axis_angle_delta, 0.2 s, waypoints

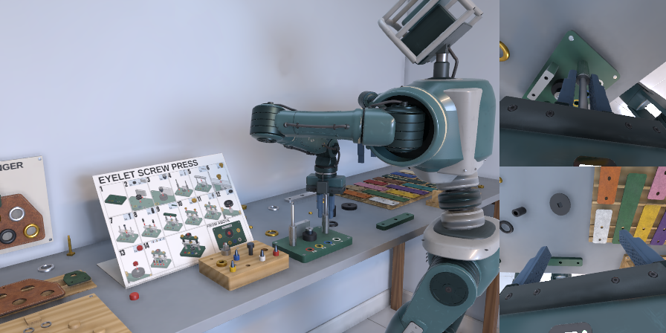R 351 -339 192, -1 -1 -100, 0 -100 1, 110. L 331 39 83, 0 0 -100, -98 -21 0, 21. Base. Camera -272 1241 540, 58 -78 -22, -81 -59 -3

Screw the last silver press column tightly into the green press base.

right position: 0.0 0.0 0.0
left position: 0.0 0.1 -0.1; rotation: 0.36 0.04 -0.93 0.6; gripper: 0.0
base: 0.0 0.0 0.0
